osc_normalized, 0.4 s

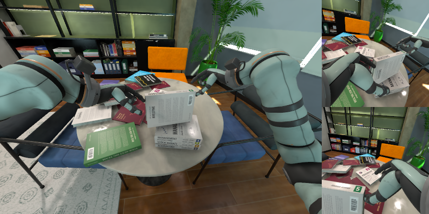R 667 -163 963, 16 65 -74, 99 -9 14, 39, tips 8 5 103, 13 76 106, 5 37 63. L 562 29 962, -15 -81 -57, -99 8 14, 40, tips 13 -3 104, 11 -74 105, 5 -37 62. Base. Head -4 15. Camera 301 -7 1158, 78 -7 -62, -7 -100 3

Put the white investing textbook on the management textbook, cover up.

[0.000, 0.000, 0.000, 0.000, 0.000, 0.000, 0.01, -0.002, 0.007, -0.001, 0.000, 0.000, 0.000, 0.000, 0.000, 0.000, 0.000, 0.000, 0.000, 0.000, 0.000, 0.000, 0.07, 0.000, 0.000, 0.000, 0.008, -0.002, 0.004, 0.000, 0.000, 0.000, 0.000, 0.000, 0.000, 0.000, 0.000]
